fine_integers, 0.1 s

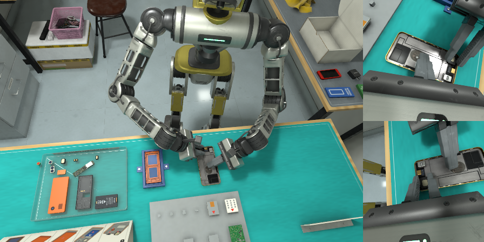R 415 -1 22, -14 68 -72, 98 21 1, 19. L 472 41 17, 28 -66 -69, -92 -38 0, 0. Base. Camera 738 -104 840, -48 2 -88, -7 100 6
41459,-75,2173,-15564,-19252,-6365,1862,47174,4144,1665,21194,-14210,9043,0,0,0,0

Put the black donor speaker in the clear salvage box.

41478,-121,2624,-15578,-19256,-6323,0,47065,4143,791,21325,-14257,8774,49,-4,1,0
